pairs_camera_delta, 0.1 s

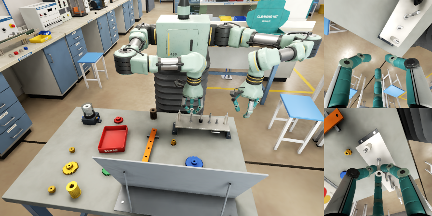R 141 9 889, 3 79 61, 93 -24 27, 13, tips 0 -12 146, 13 8 147, -14 8 147. L 365 14 822, 3 79 61, -79 -36 50, 38, tips 0 27 146, 23 -13 146, -24 -14 147. Base. Camera 687, -3 -79 -61

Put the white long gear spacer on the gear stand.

R: position x=+1 y=+15 z=+12 grip=-13 thumb thumb_x=+0 thumb_y=+7 thumb_z=-3 index index_x=-13 index_y=-7 index_z=-7 middle middle_x=+11 middle_y=-5 middle_z=-6 | L: position x=+0 y=+0 z=+0 grip=-1 thumb thumb_x=+0 thumb_y=+0 thumb_z=+0 index index_x=+0 index_y=+0 index_z=+0 middle middle_x=+0 middle_y=+0 middle_z=+0 | base forward=+0 left=+0 turn_left=+0.0
